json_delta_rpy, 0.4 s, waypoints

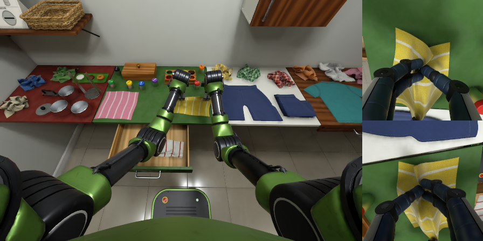R 714 -164 885, 0 0 -100, -100 9 0, 0, tips 0 -7 146, 12 5 148, -12 5 147. L 717 -3 885, 0 0 -100, 100 0 0, 0, tips 0 6 145, 12 -7 145, -12 -4 144. Base. Head 0 57. Camera 105 -1 1565, 54 0 -84, 0 -100 0

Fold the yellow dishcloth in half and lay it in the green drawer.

{"right": {"position": {"x": -4.9, "y": 0.0, "z": 21.1}, "thumb": {"thumb_x": 0.0, "thumb_y": 9.3, "thumb_z": -4.2}, "index": {"index_x": 0.0, "index_y": -9.2, "index_z": -3.9}, "middle": {"middle_x": 0.0, "middle_y": -7.1, "middle_z": -2.8}}, "left": {"position": {"x": -7.4, "y": 0.1, "z": 21.8}, "thumb": {"thumb_x": 0.0, "thumb_y": -4.0, "thumb_z": -2.4}, "index": {"index_x": 0.0, "index_y": 7.0, "index_z": -3.0}, "middle": {"middle_x": 0.0, "middle_y": 3.0, "middle_z": -1.8}}}
